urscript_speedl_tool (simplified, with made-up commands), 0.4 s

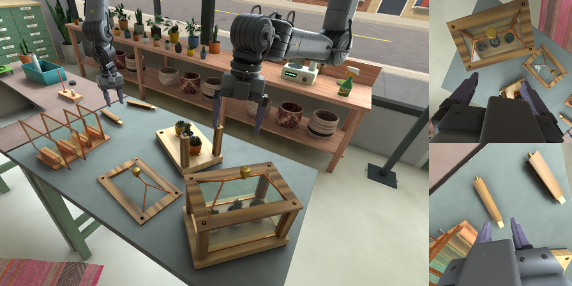R -403 510 906, 2 100 -1, 79 -1 62, 44. L 79 310 479, -3 99 -16, -99 0 17, 94. Base. Camera 607, 5 61 79, 100 -8 0

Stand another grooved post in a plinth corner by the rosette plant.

right: speedl(in_tool([0.112, -0.057, 0.086, -0.03, -0.31, -0.46]), a=5)
right: rq_move(136)
left: speedl(in_tool([0.000, 0.000, 0.000, 0.00, 0.00, 0.00]), a=5)
left: rq_move(0)
set_base([0.000, 0.000, 0.000])
